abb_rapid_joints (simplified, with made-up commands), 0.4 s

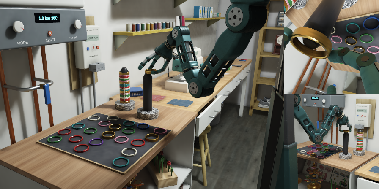R joints 46 27 126 4 -102 -141, 453 -277 251, 50 12 -86, -32 95 -5, 88, tips 0 -70 152, 2 1 147, -73 42 153. Torso joints 684. Base. Camera 224 960 523, 21 -93 -30, -98 -22 0
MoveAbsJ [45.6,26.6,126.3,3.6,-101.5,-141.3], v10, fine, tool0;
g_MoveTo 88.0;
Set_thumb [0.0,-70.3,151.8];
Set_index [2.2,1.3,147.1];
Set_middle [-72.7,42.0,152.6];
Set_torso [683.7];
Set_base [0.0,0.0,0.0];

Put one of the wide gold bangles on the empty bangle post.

MoveAbsJ [45.4,26.2,123.4,5.8,-98.3,-138.9], v50, fine, tool0;
g_MoveTo 72.5;
Set_thumb [0.0,-51.5,153.6];
Set_index [-8.2,-4.9,139.0];
Set_base [-0.1,0.0,0.0];
